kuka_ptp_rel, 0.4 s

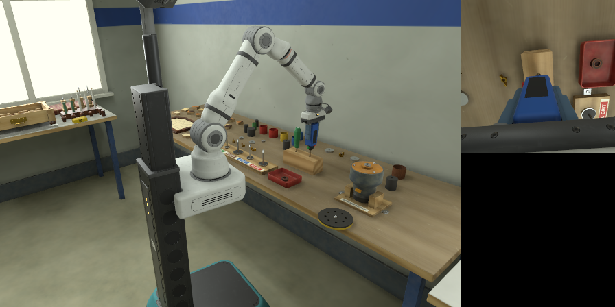R joints 0 30 103 0 47 82, 591 3 937, 0 0 -100, -99 -14 0, 42. Torso joints 485. Base. Camera -446 -1103 1484, 44 81 -39, 87 -49 -4

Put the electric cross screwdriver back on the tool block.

PTP_REL {A1 -0.01, A2 1.04, A3 0.18, A4 0.00, A5 -1.19, A6 0.00}
GRIP(31.9)
